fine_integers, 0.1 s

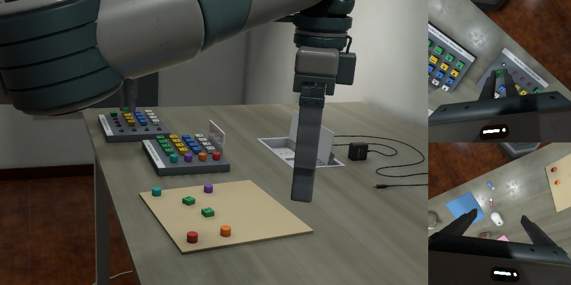R 673 -340 284, 0 0 -100, 29 96 0, 128. L 368 655 104, 0 -1 -100, -87 50 0, 22. Base. Camera 491 -1001 534, 9 95 -31, 100 -7 5
67326,-34030,28354,-4532,-31081,-32,12800,36771,65477,10378,15724,-27113,82,2151,0,0,0

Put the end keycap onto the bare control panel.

67328,-34036,28323,-4534,-31079,-23,12800,33911,72933,9738,20558,-23765,-37,39,-1,3,2
